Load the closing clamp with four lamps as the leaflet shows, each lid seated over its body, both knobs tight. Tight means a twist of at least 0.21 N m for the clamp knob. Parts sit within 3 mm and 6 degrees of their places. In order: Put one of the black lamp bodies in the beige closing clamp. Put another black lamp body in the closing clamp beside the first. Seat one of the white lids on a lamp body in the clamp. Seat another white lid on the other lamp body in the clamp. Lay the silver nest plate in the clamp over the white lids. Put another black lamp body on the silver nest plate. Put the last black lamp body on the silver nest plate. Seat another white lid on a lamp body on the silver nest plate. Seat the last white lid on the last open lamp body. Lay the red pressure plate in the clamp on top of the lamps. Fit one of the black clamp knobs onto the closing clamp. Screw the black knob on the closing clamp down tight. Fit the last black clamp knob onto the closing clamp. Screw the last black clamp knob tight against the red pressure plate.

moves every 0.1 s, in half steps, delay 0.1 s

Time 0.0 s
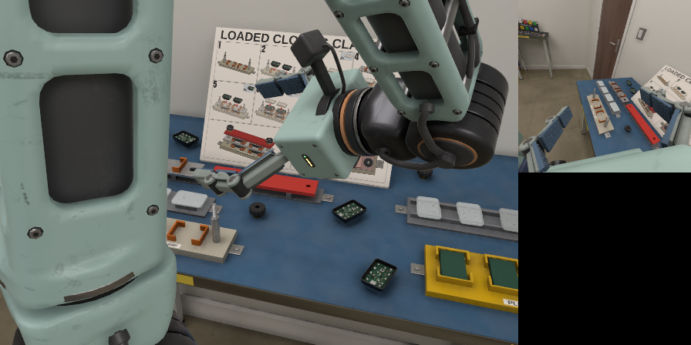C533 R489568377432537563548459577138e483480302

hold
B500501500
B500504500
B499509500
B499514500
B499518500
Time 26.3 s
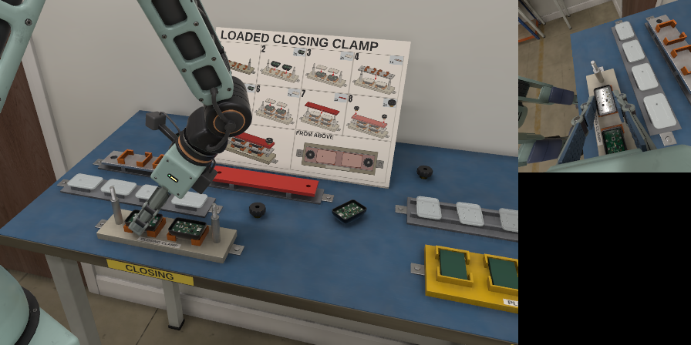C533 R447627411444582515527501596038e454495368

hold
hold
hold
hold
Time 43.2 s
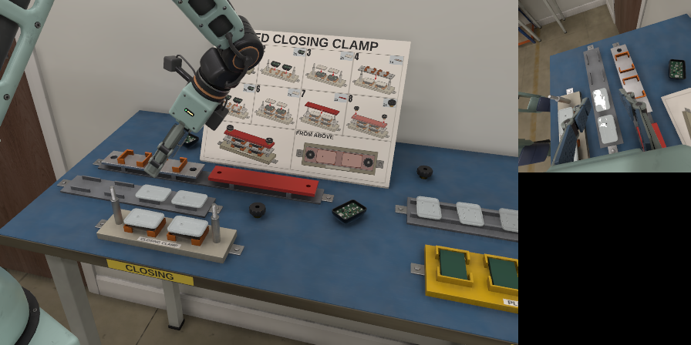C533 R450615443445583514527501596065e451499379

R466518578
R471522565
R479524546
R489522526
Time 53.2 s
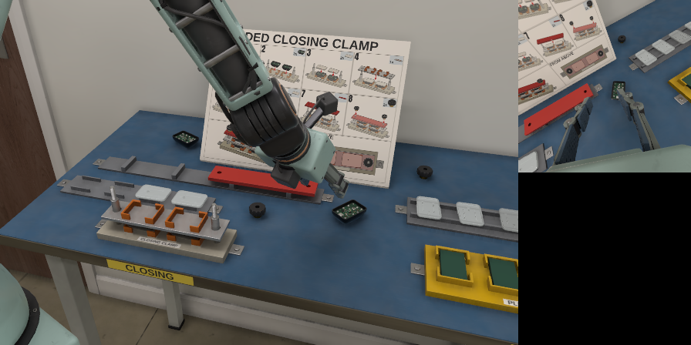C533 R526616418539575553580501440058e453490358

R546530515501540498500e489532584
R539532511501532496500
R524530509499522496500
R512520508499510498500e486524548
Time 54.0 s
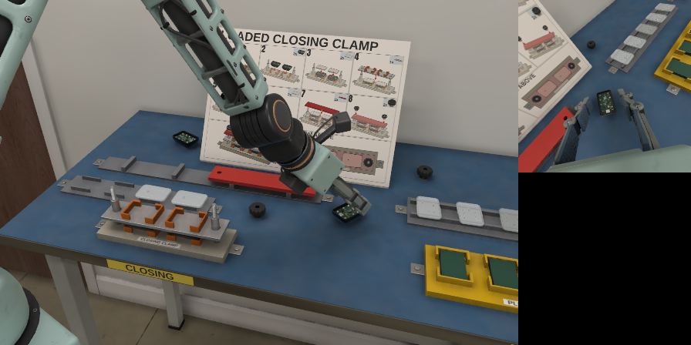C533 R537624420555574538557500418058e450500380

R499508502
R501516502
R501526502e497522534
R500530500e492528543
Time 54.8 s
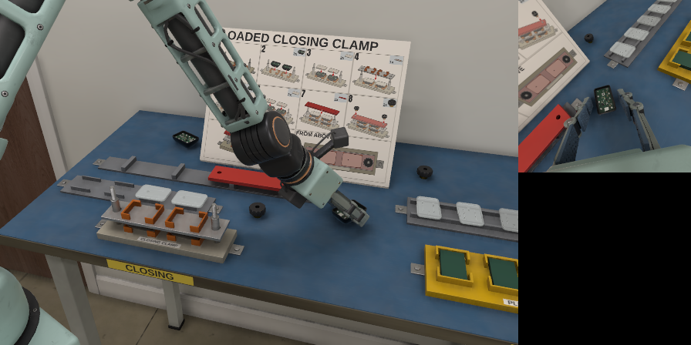C533 R537631421555574538557500418054e450506389

R500502500
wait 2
R500502500500500500493
R500502500500500500504
hold
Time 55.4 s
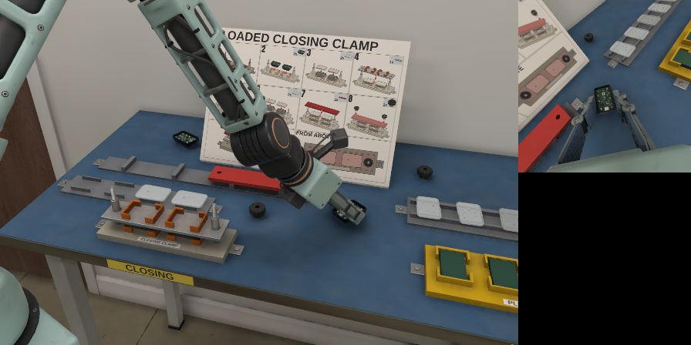C533 R537632421555574538557500418038e450507389

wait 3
R500490500
R496476501500498500500
R484456504500488500500
R467442507500476500500
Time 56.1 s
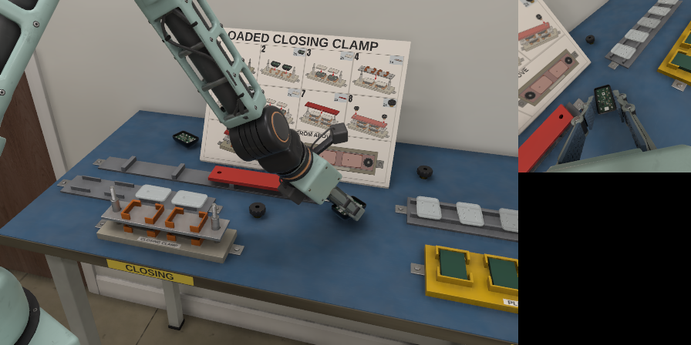C533 R536628421555574539558500419038e449505387

R439438510500456500500
R413444513500438500500e493448413
R400454516500428500500
R392464513499424502500
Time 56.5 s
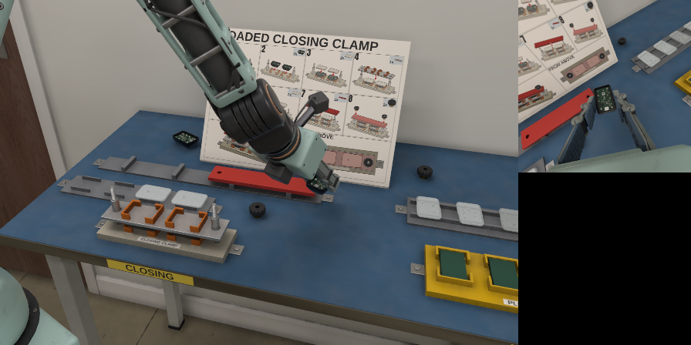C533 R521615424538574556584499445038e447493371

R392474507501422502500
R394480501501422502500
R393484495499420502500
R393488491499420502500
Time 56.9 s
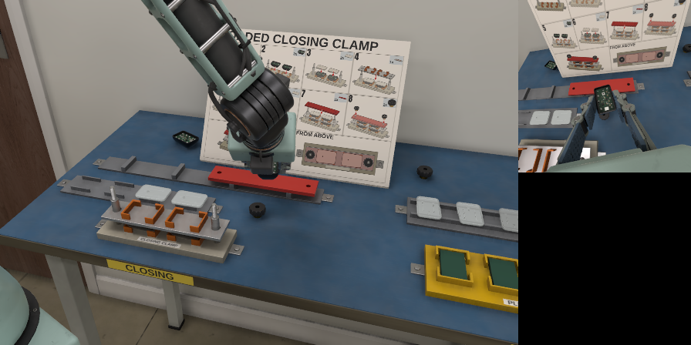C533 R498609425500573568600499500038e446489361

R394494485499422502500
R395498481499422502500
R397500475499422502500
R398504469499422502500
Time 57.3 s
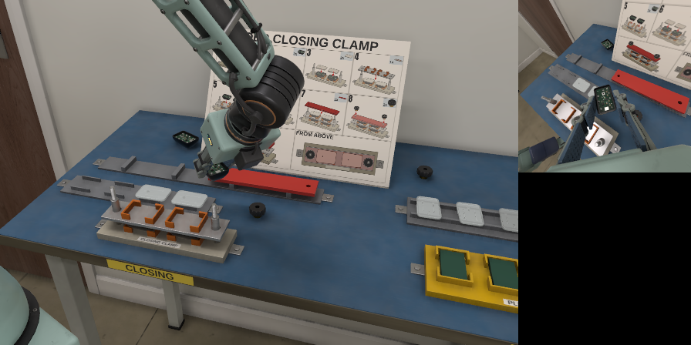C533 R475608421463573557583500555038e447489362

R400512466499424502500
R408518466499430502500
R423522470499442502500
R444526478499458502500
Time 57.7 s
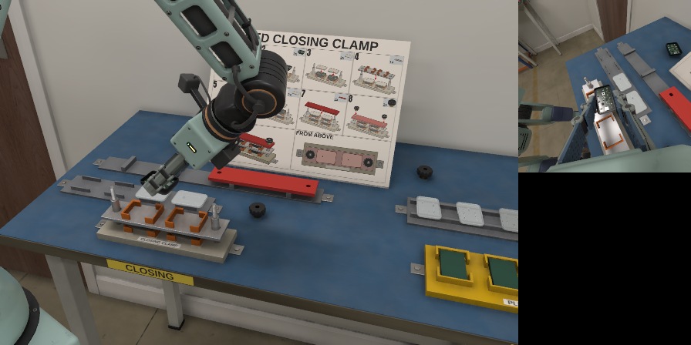C533 R456610415440573532547500588038e448491366

R468526487500476500500
R487520494500490500500
R497510497
hold
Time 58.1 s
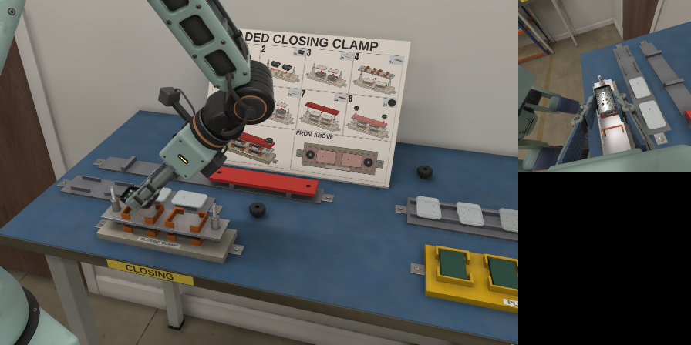C533 R448615411434573519527500596038e449494371

hold
R500506500
R499512502
R499518502
R502520501
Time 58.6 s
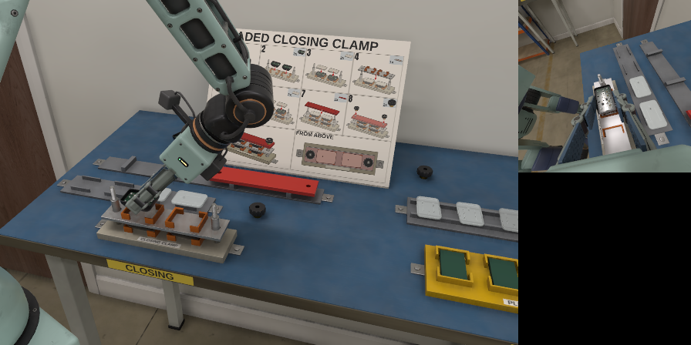C533 R448616411434573519528500596038e450494371

R502516501
R500512500
R500508500
R500504500
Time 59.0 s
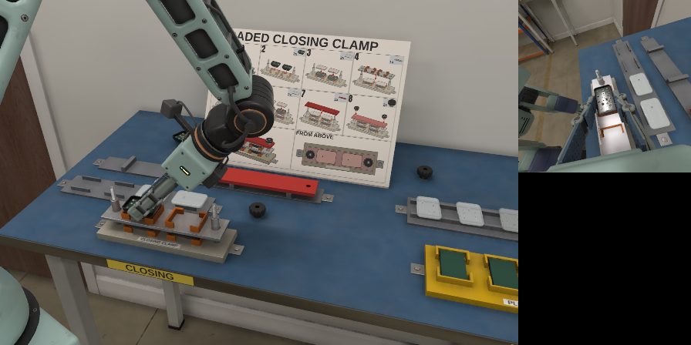C533 R448620411434573519528500596038e452496373

hold
hold
R500500500
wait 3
R500500500500500500520
hold
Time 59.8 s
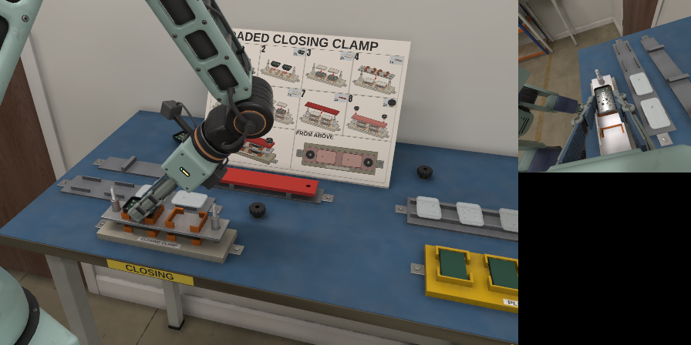C533 R448620411434573519528500596038e452496373

hold
hold
hold
hold
R500490500
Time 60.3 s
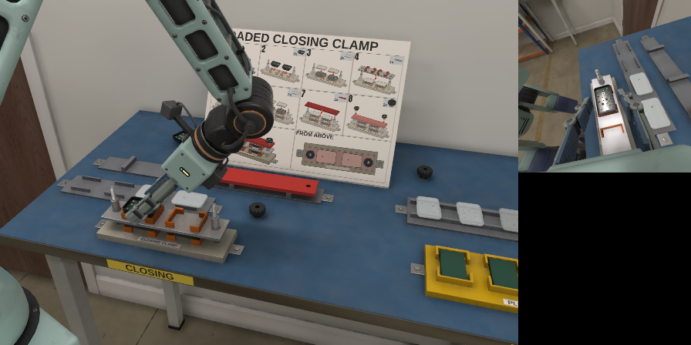C533 R448620411434573519528500596058e452496373

R501478504500496500500
R500468523499480496500
R499464548498460493500
R497470572499442489500
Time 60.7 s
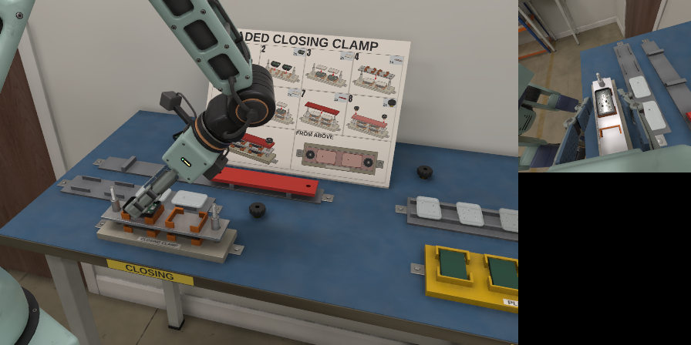C533 R448616413434574515522500598058e449495373

R493480583499430487500
R489486590501422488500
R489492592506422487500
R488496588508424488500
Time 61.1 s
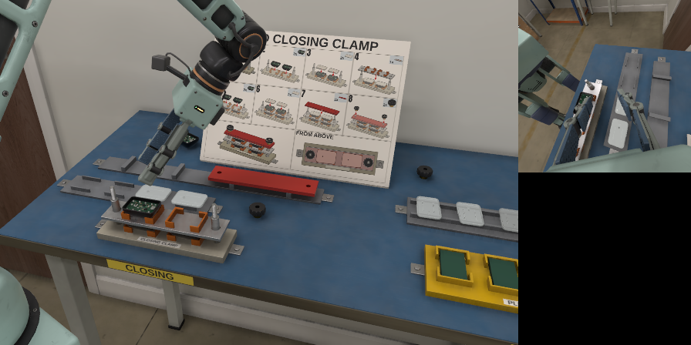C533 R447611431442579482471501596058e446503387

R486498587509424490500
R488504588511424491500
R491506585513424491500
R492506581514424494500
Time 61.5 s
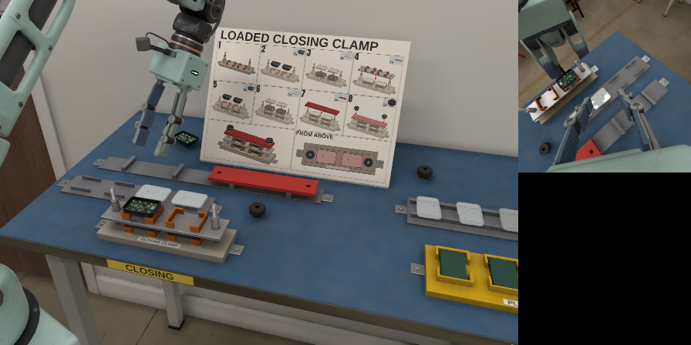C533 R445610450467585459422500563058e440517403

R496508582514424496500
R500512583513424497500
R505514580515424500500
R511518578516424502500
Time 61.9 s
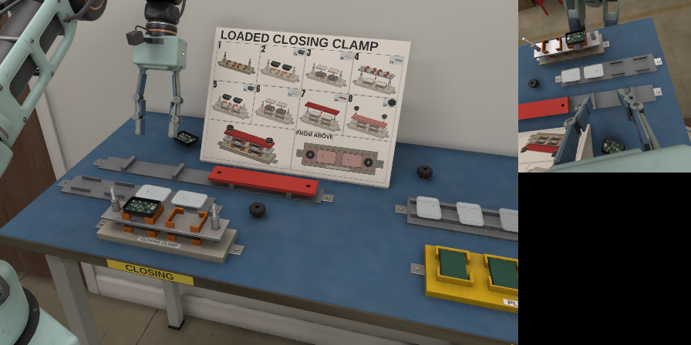C533 R444612469495590456400499510058e433533414

R520520576516424502500
R528524572513426504500
R529528568511430505500
R529532558509444505500
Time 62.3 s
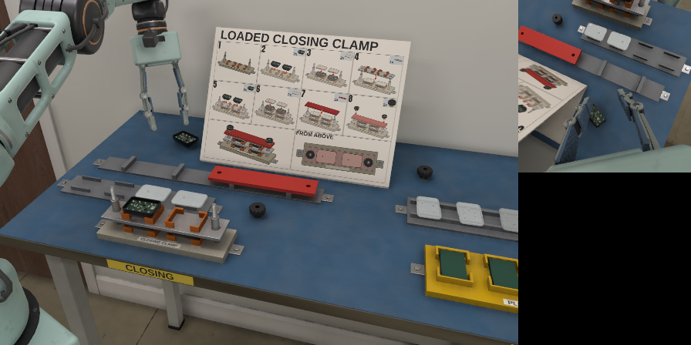C533 R447616485515594469411499454058e428546420

R527532545509456505500
R520528526505472504500
R509520513504488501500
R502512507
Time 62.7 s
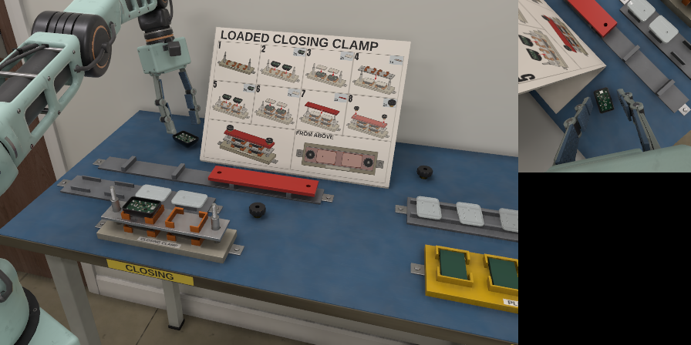C533 R453623494520596479432498427058e429554421

R501502502
R502500501500500500500
hold
hold
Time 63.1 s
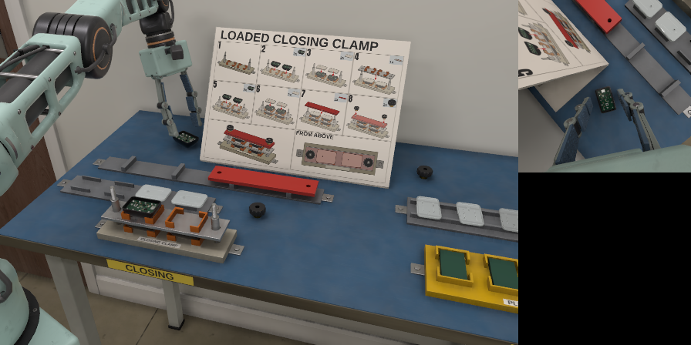C533 R453624495520596480433499426058e429554421

R498508501
R497516503500498500500
R499526502
R500528500
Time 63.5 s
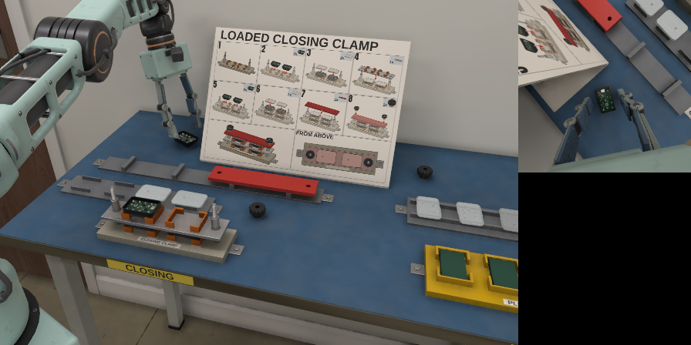C533 R453626495520596480433499426058e429556422

R500526500
R500516500502500501473
R500508500
R500502500500500500500
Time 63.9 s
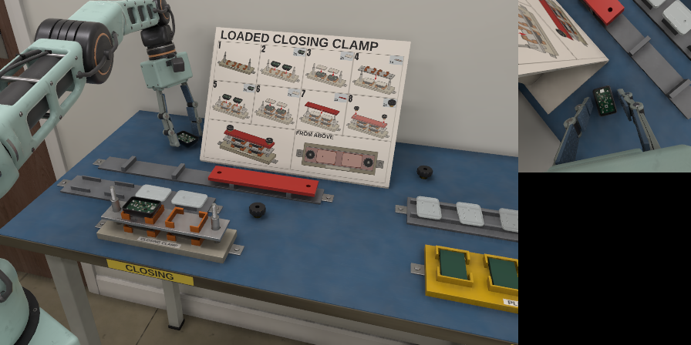C533 R453631495520596481433499425058e429555422

hold
hold
hold
hold
hold
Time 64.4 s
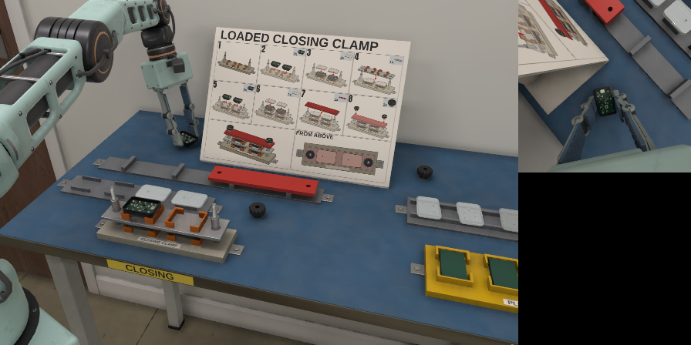C533 R453631495520596481433499425037e429556422

R500490500
R499476498
R498454485500498500500
R497442466500496500500
R494442446500492500500
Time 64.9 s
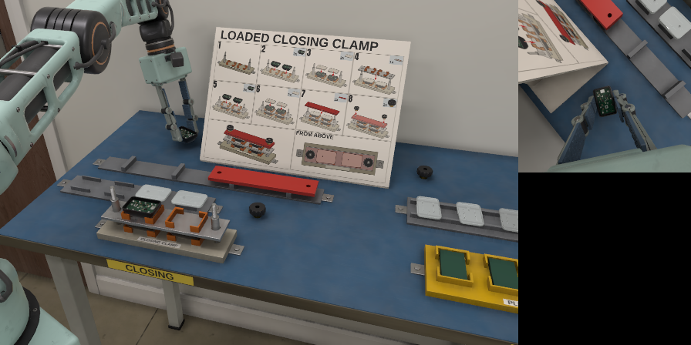C533 R452626494520596481434499425037e429549420

R493452429500490500500
R492460419499490502500
R495464401498488501500
R497466385496484501500
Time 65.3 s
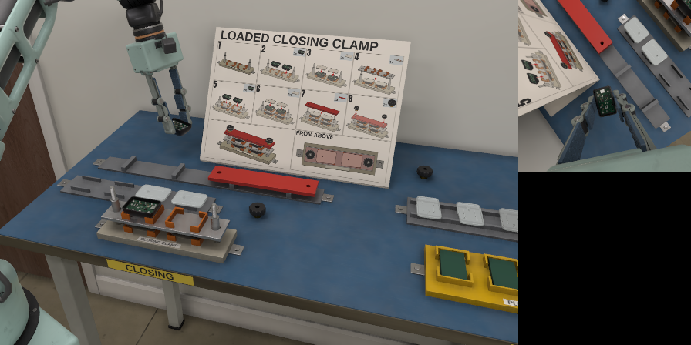C533 R451615480522596484440500420037e429520408

R502472376498482501500e489400406
R508480374498482501500
R515486371496482499500
R523490374496482499500
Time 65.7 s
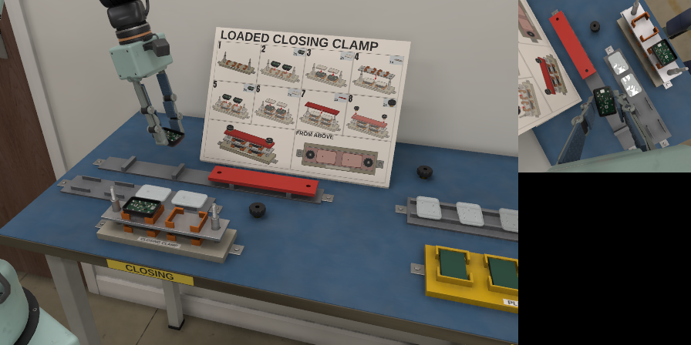C533 R452609454523596487451500413037e427497387

R529496375496484501500
R534504379496484501500
R541510385498484499500
R539516397498484499500
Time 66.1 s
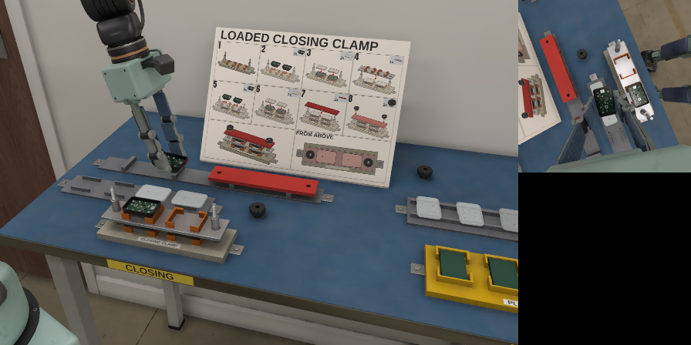C533 R458608426525596490463500407037e426486366

R533524420498488501500
R524528442498492499500
R515524469498496499500
R506518487498498499500
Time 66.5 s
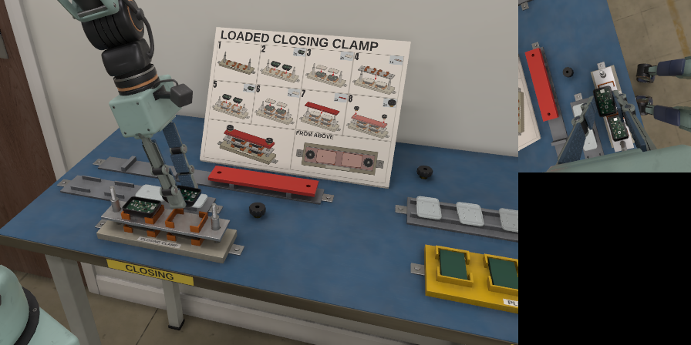C533 R465612408526596492472500404037e426482355

R501510496
hold
R500500500
hold
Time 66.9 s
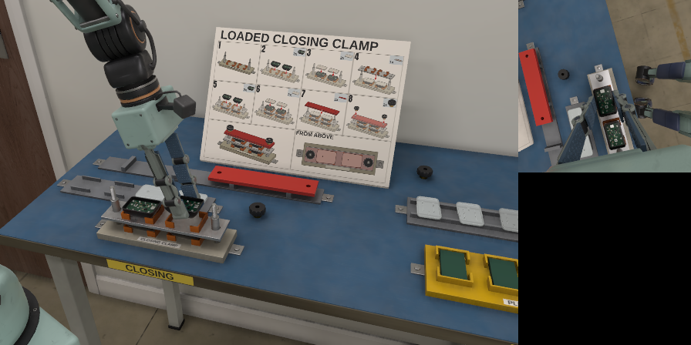C533 R466615406526596492473499404037e426483356

hold
hold
R500506500
R500512500
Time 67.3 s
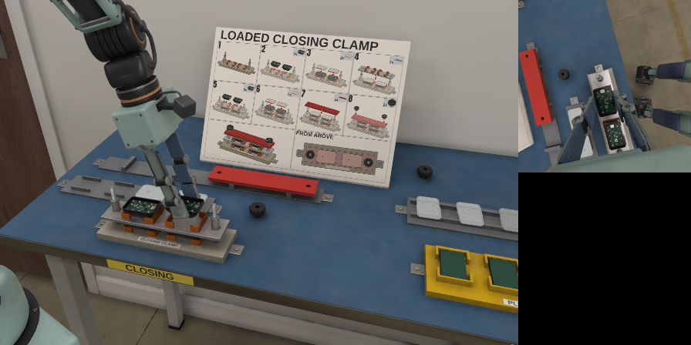C533 R466615406526596491473499404037e427483356

R500516500
R500520500
R500518500
R499512502
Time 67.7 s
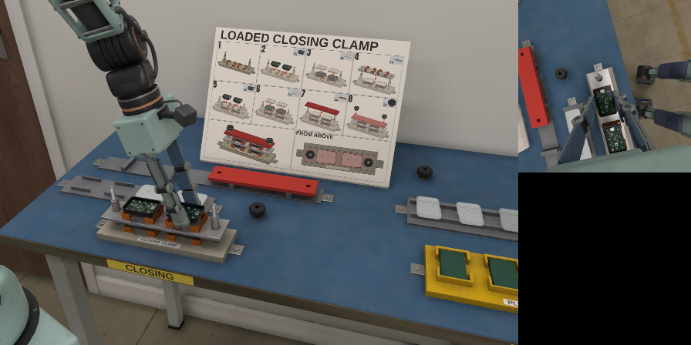C533 R466619406526596491473499404037e428484359

R499506502
R500504500
hold
hold
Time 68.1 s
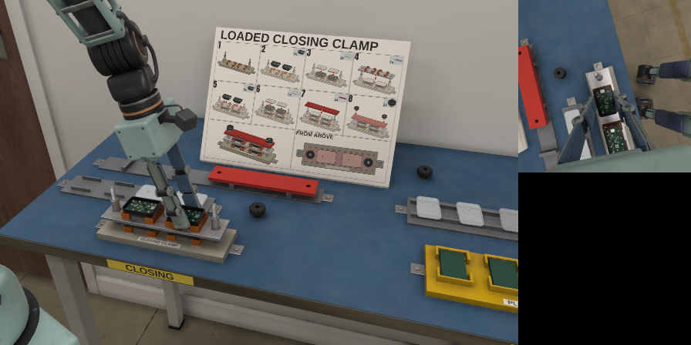C533 R466620406526596492473499404037e428484361

R501502498500500500521
hold
hold
hold
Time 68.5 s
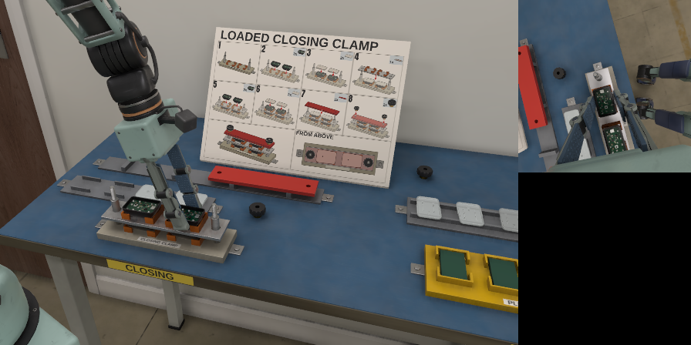C533 R466620406526596492473499404049e428484360

hold
hold
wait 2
R499490502
R498478506499500498500
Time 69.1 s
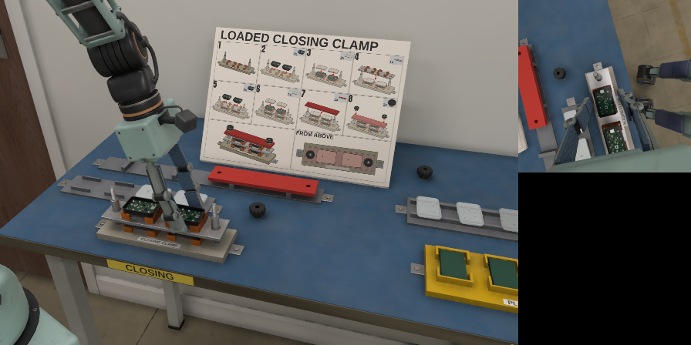C533 R466620406526596492473499404058e428484360

R495470524498500491500
R493468546496500486500
R489474568493500479500
R487482582493500473500
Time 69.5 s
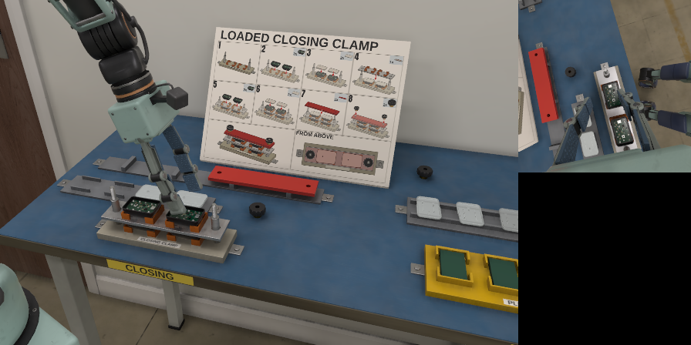C533 R465614413533594489473499404058e426484361

R487502584493500473500
R489520576492500475500
R493534554495500482500
R495542532499498489500
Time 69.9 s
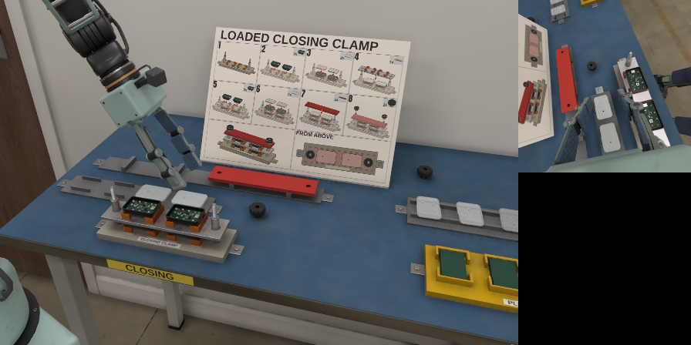C533 R462615430551585484472498404058e423491378

R498534514
R500522506501500498500
R500510500
hold
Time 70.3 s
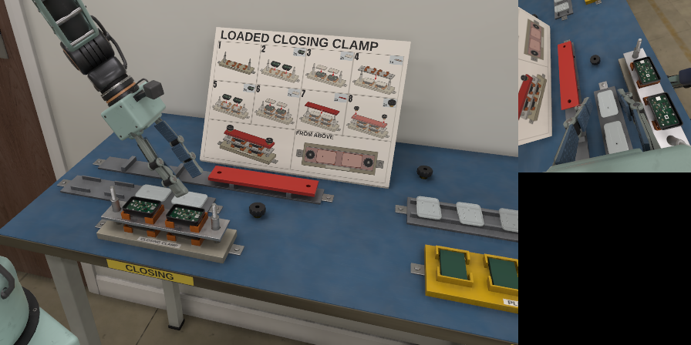C533 R462622433554583483472499404058e421497387

R501500498
hold
hold
R500508500
R502516501
